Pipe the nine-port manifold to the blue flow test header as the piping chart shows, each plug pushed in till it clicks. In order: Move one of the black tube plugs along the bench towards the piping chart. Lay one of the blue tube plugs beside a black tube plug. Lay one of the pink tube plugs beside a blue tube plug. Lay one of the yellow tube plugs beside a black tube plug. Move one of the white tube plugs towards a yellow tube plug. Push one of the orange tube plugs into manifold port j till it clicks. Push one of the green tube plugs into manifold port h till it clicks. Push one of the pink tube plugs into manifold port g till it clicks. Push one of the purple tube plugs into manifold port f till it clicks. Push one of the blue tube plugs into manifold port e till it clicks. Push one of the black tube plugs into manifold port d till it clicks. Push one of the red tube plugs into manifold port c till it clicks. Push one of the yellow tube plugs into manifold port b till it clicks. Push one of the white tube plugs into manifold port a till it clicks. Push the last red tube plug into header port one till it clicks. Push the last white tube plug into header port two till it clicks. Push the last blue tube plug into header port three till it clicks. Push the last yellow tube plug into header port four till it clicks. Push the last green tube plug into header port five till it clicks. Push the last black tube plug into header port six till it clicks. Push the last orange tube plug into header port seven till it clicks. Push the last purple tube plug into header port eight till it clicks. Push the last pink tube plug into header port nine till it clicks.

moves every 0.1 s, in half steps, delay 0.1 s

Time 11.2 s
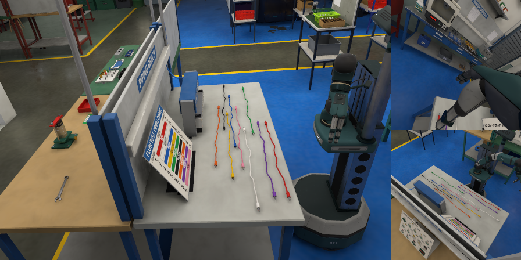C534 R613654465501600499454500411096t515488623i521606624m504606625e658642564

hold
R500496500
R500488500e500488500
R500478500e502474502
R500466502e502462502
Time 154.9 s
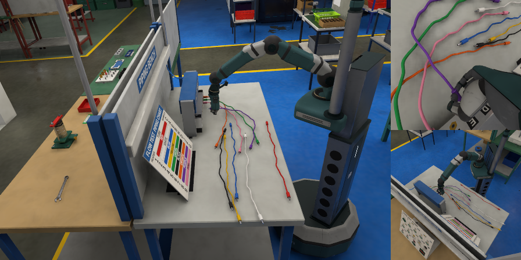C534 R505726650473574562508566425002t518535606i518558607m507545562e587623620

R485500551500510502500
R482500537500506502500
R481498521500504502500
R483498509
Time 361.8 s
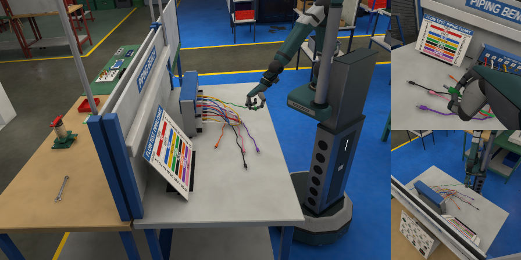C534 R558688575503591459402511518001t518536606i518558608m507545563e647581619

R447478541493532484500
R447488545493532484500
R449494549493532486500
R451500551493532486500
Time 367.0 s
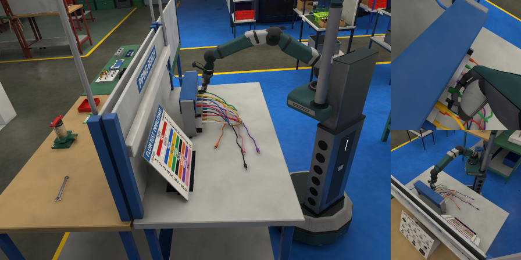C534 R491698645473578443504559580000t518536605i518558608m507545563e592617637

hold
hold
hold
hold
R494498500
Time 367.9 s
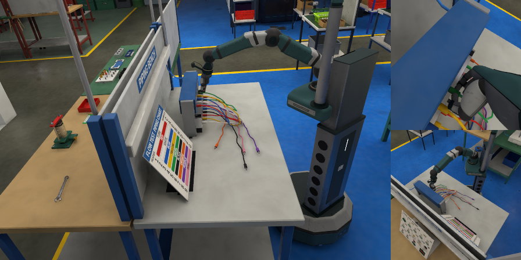C534 R490698645474578443504560580000t517536605i518558608m507545563e591619637

R482498499
R480498499
R484498499
hold
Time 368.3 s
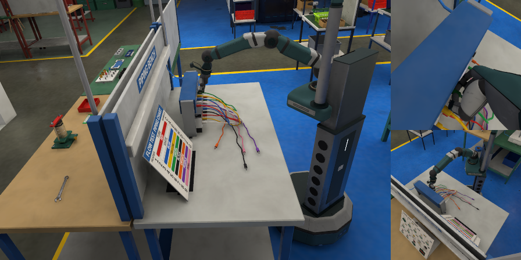C534 R489698645474578443504560580000t516537605i518558608m507545563e589621637

hold
R486498499
hold
Rt504514492i503485491
R490498499t501505498i501494498
R496496500t500499500i500501500
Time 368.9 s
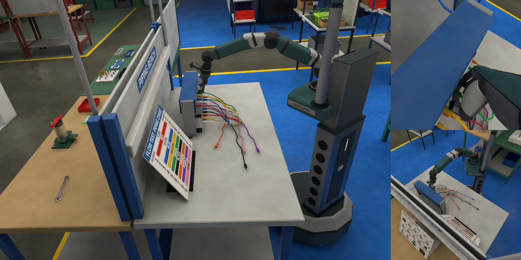C534 R488698645474578443504560580000t515536605i518559608m507545563e589621637

R503484510500500500500t500496502i499503500
R513466519500502500500t500494501i499504499
R529440522500504500500t501490500i499510499m500499505
R539430511500500502500i499507500m500500506
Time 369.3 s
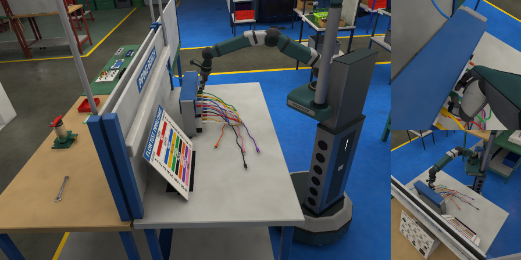C534 R491691648472578444505559580010t515530606i518565608m507545564e593616638

R530446468504488506500t502495500m500500506
R515472427505474508500m500500505
R503492400505466508500m500499505
R501498396505464510500
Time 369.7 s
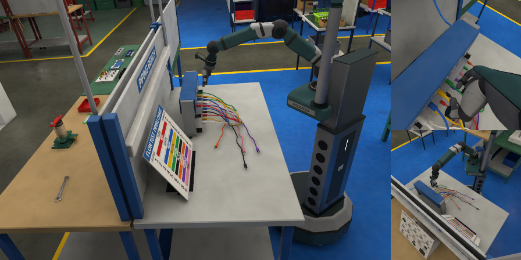C534 R495684636477578442489557582016t517525606i517569608m507544572e599607632

R505500396505466512500
R509500396505466512500
R513498397505466512500
R515500399505466512500
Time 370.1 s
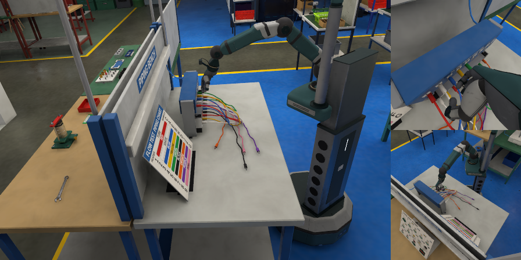C534 R497684615485579441464551578016t517525606i517569608m507544574e603603624

R519500399505466512500
R521500397505466512500
R525498397505466514500
R529498400505466514500
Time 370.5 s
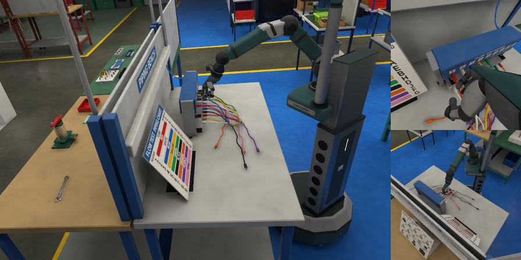C534 R501684594492581442441543568016t517525606i517569608m507544574e607599618

R533498400505466514500
R534500402505466512500
R536500402505466514500
R540500404505466514500
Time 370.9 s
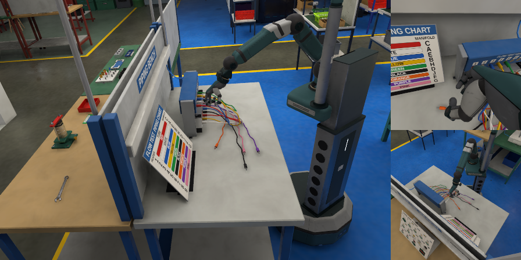C534 R508684574498583444422534553016t517525606i517569608m507544574e612597611

R544498405505466514500
R548500407505468514500
R552500409505468516500
R554500409505466516500
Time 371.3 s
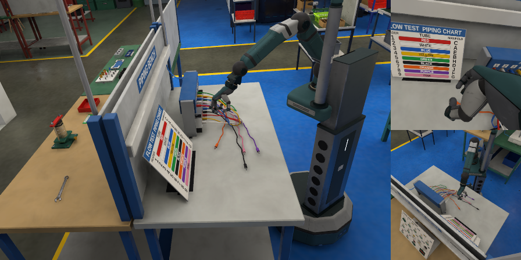C534 R518684556502585447408522533016t517525606i517569608m507544574e617594606

R558502410505466516500
R560508412503468516500
R562518416503468516500
R563534422503470516500
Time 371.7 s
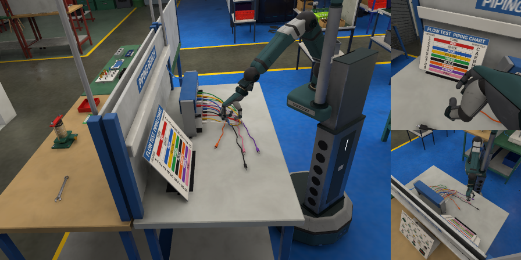C534 R530686538503587451401510511016t517525606i517569608m507544574e622593602

R559558432503474514500
R550580443501478512500
R535594460501484508500
R522602475500490506500
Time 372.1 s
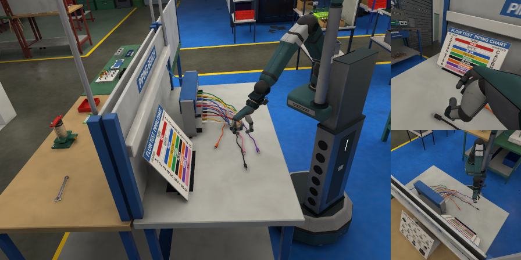C534 R539701527504588453400501494016t517525606i517569608m507544574e619597594

R513606489
R506606496
R502594500
R500582500
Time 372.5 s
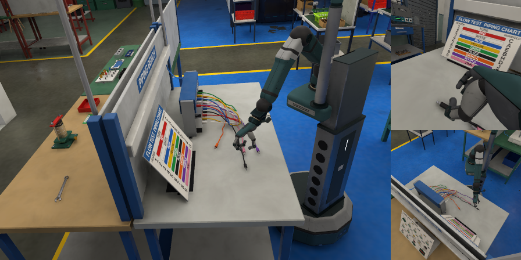C534 R541723525503588453400500492016t517525606i517569608m507544574e610608587

R500560500
R500544502
R500522502
hold
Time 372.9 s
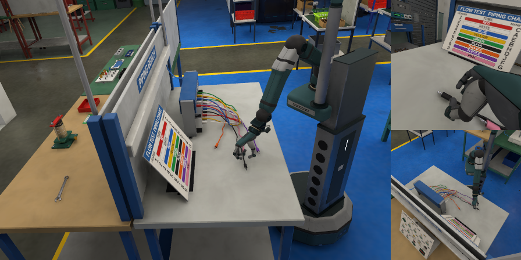C534 R541733525503588453400500493016t517525606i517569608m507544574e606614584

hold
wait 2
R499508488t501505500i501494499
R500518476498498500500
R500528476i501496500
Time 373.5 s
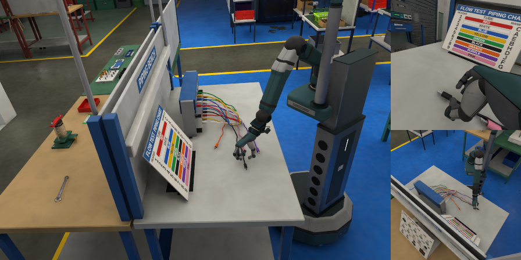C534 R541734524504588452400500492012t517528606i517566608m507544574e606617582

R499528486t500502500
R500524496t500498500i500499500
R500520500500500500500t500502498i501494497m500500498
R500514500t500500499i500498499m499500500
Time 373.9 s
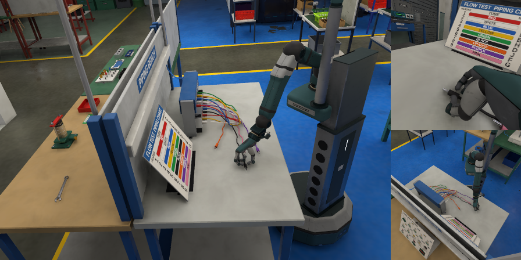C534 R541740521504588452400500491009t518529606i518563608m507544574e604621580

R500508500t500504499i500496499m500500498
Rt500500502i499503502m500500502
Rt500500501
Rt500499501m500500502
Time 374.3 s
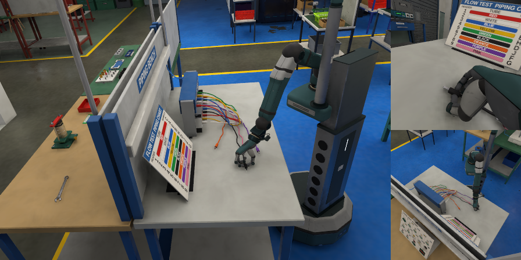C534 R541741521504588452400500491005t518532606i518561607m506544573e603622580

Ri500502500
Rt500503500i500497500
Rt500505500i501495500
hold
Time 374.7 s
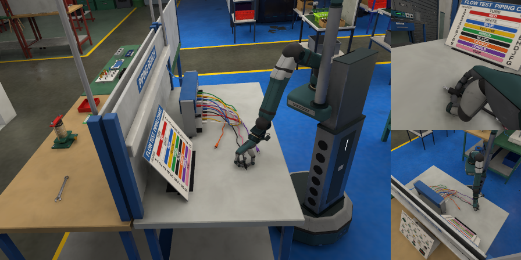C534 R541741521504588452400500491005t518533606i518561608m506544574e603622580

Rt500499500i500499500
Rt500502498i500497498m500500499
Rt500505497i501495497m500500497
Rt500505498
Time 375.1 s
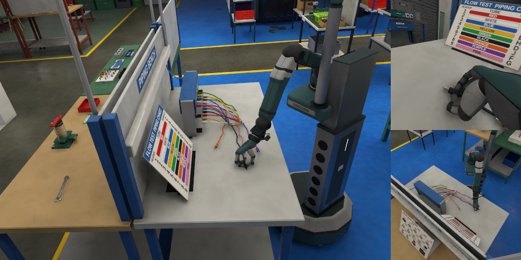C534 R541741521504588452400500491003t518534606i518559607m506544574e603622580

Rt500502499i500497499m500500497
R500502500m500500497
Rm500500497
Rt500503499m500500497
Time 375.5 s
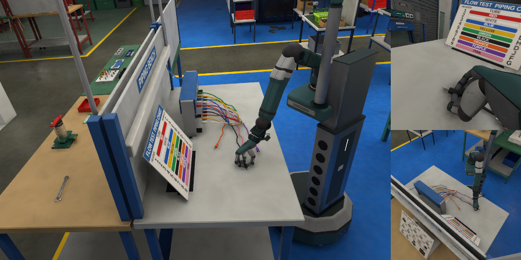C534 R541741521504588452400500491002t518534606i518559607m507544570e603622580

Rt500504499m500500497
Ri501496498m500500497
R500500500t500506498i501495498m500500497
R500484500t501511495i502490495m500501498
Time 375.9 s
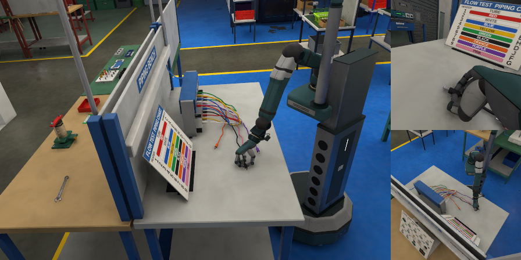C534 R541741521504588452400500491002t518534606i519559607m507544566e603622580

R500460500t502516491i503485491
R500430500t502513493i503488493m500501498
R500406500t501509496i501491496
R502394500i499491495
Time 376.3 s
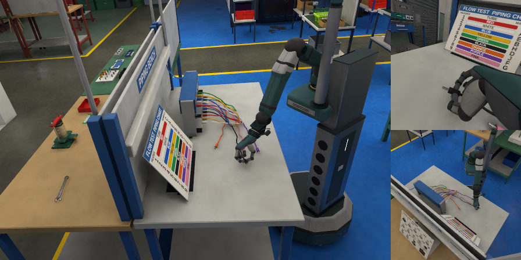C534 R541728521504588452400500491001t517535606i524558607m507545563e608613584

R502392498t502511494i496489494
R498390502500502498500t503514493i502487493
R494390506t503515491i503486491
R485394517500506496500t503517490i504484490
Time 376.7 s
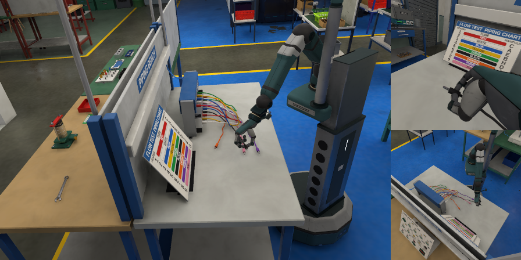C534 R540705522504587452400500493001t518536606i518558607m507545563e617600591

R476402532498512494500t503519488i504482488
R463418552497520490500t503519489
R452436567497524488500
R445458581497528486500t502517490i503484490
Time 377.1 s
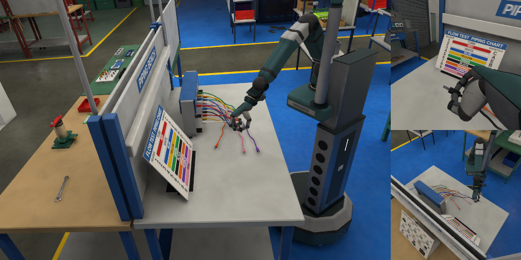C534 R533688531503586450400507506001t518536606i519558607m507545563e622594599

R442476590497532486500t503519489i504482489
R444490597495534486500t503516491i503485491m500500499
R447498601495534486500t502515491
R451502603495534486500t503517490i504484490
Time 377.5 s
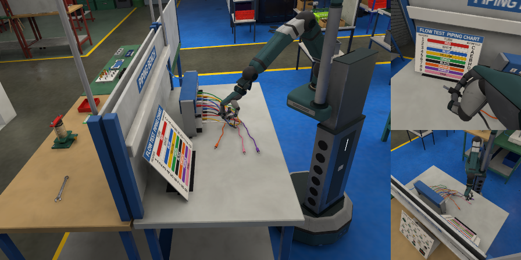C534 R522685550500584446406518528001t518536606i518558608m507545562e620593605

R453502605495534486500t503519488i504482488
R459502606495534486500
R461502608495534486500m500500501
R467502608495534488500t503518489i504483489
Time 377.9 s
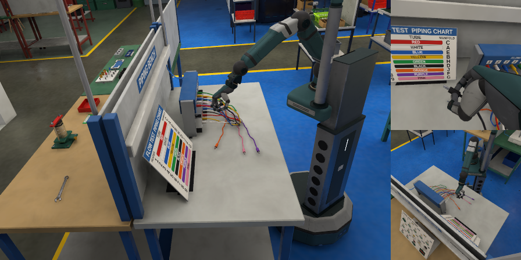C534 R513685571495582443418529549001t518536606i518558607m507545562e616594611

R469502610495534488500t502516491i503485490
R475502611495534488500t502514492i503486491
R479502609495534488500i503486492m500500499
R483502609493534489500t501512494i502488493
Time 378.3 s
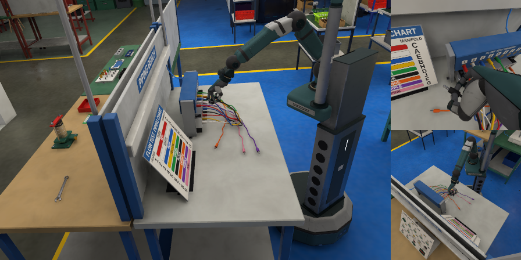C534 R507685593488580441436539566001t518536606i518558608m507545563e613595618

R487502609493534489500t501510495i502490494
R491502612493534489500t501508496i502492495
R497502612493534488500
R503502612493534488500
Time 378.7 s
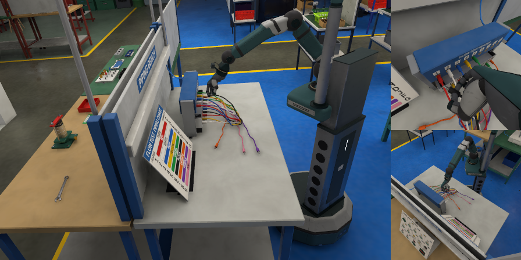C534 R504686615479578441458547578001t518536606i519558608m507545562e611596624

R507502609493534489500i501491495m500500501
R507502609493534489500
R505502609493534489500t501510495i502490494
R505508609493534491500t501509496i502491495
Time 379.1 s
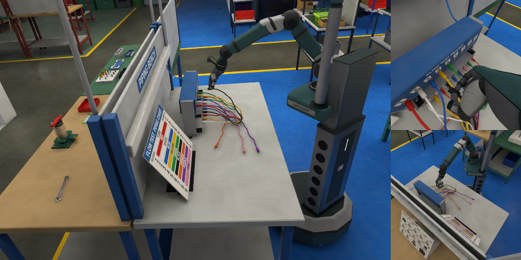C534 R505686637471577444482553583001t519536606i519558608m507545563e610597632

R505518603493534491500t501511495i502489494
R497534582494526494500t501513493i501487492
R484552553496516496500t501511494i502489493
R480554527t501513493i500487492
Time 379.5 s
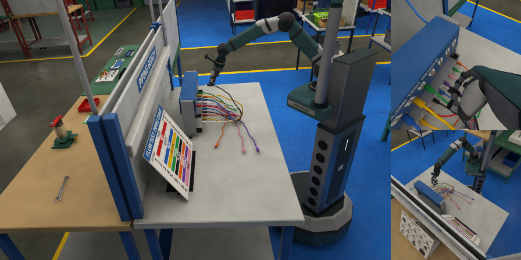C534 R504693654464577447500557582001t518536606i524557607m507545563e605602638

R481542511t502511494i497489493m500500499
R490522505t503513493i499487492
hold
Rt502509496i498491495
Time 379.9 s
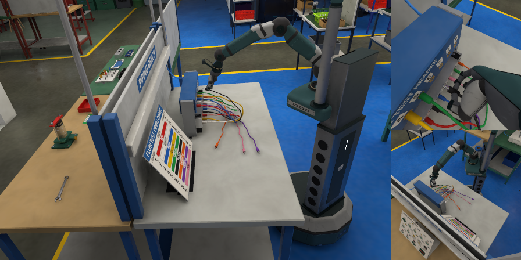C534 R501699655464577447501557582001t519536606i518558607m507545562e601606639

hold
R500500500t501508497i502492496
R496500500500496498500t500508496
R490498499500490494500
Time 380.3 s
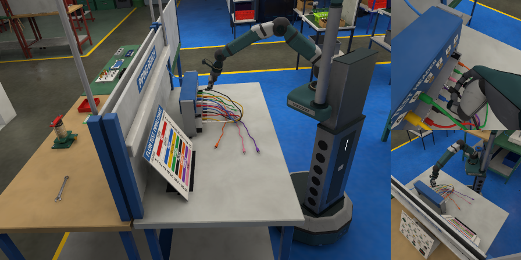C534 R501699655465577447501557582001t519535606i520558608m507545562e601607639

R482498501503486492500
R474498500503486490500i501491495m500500501
R474498500501488492500
R476498500t501511495i501489494
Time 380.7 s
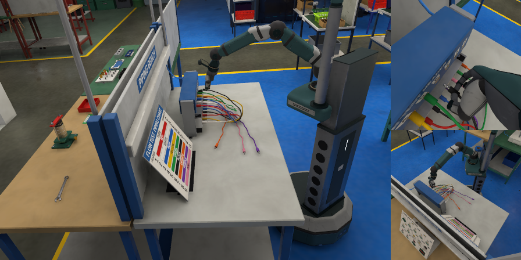C534 R497699655475579445496556582001t519535606i520558608m507545563e596612640

R484498501t502513493i502487492
Rt502515492i502486491
Rt501512493i503488492m500500499
Rt500508496i502491495
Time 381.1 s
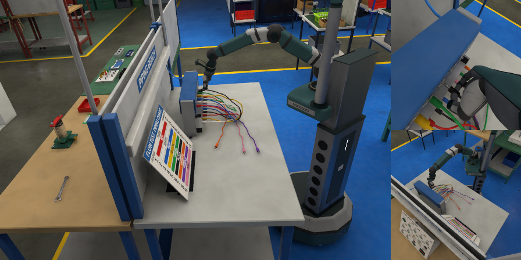C534 R495698655475579444496556582001t519536606i519558608m507545563e595614641

R500500500
R498500500i502492495
R496502498500498500500
R494502500
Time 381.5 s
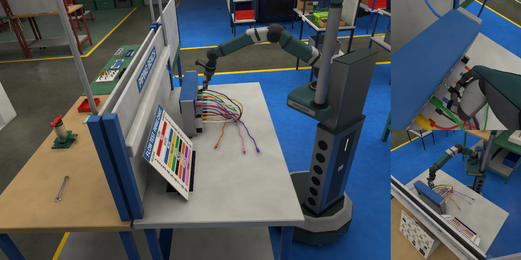C534 R494699655476579444496556582001t519535606i519558608m507545562e594615641

R494500500
R494498502500496498500
R494496504500490496500
R492498505500490496500t501509496i501490494m500500501
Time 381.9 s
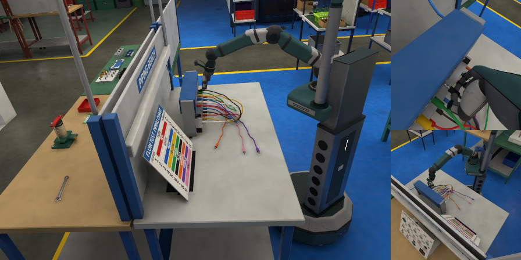C534 R494698655479580444494556583001t518536606i519558608m507545562e593617641

R488500503t502511495i502488493
R486500499t502513493i502486491
R500498500500500500500t503515492i502484490
Rt504515492i499484489
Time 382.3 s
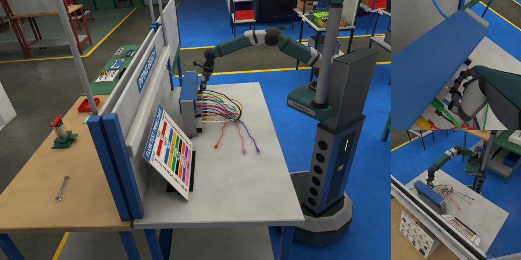C534 R493699656481580444493556582000t516536605i522558608m507545563e592618641

hold
hold
Rt504516491
hold
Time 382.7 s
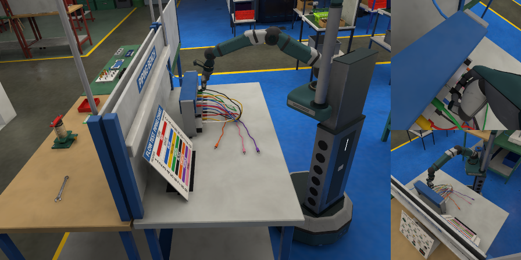C534 R493698656481580444493556582001t517536606i518558608m507545563e592618641

R502498498t504513494i503487492m500500499
R506498498t503509496i502491494m500501498
R508500501t503508497i502492495m500500499
R508500501t502508496
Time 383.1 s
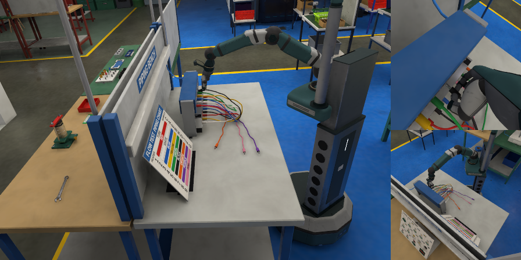C534 R494698655481580444493556583002t518535606i519558608m507546561e593617641

R508500501m500500501
hold
hold
hold
